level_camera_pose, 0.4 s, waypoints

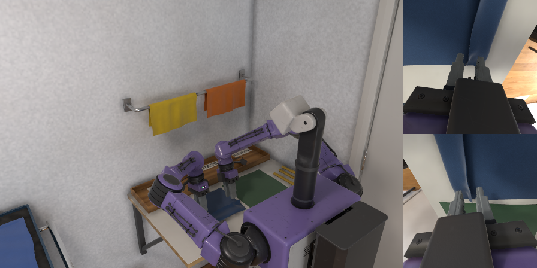R 103 938 1245, 15 97 -21, -55 26 79, 24. L -26 937 1158, 15 97 -21, 55 -26 -79, 24. Base. Camera 1001, -1 45 89, 100 3 0
R526734561515597479445526579024 L493734540515597479555474421024 B500500500

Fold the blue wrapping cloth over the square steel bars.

R522735567512598482444521580034 L489735545512598482556478420034
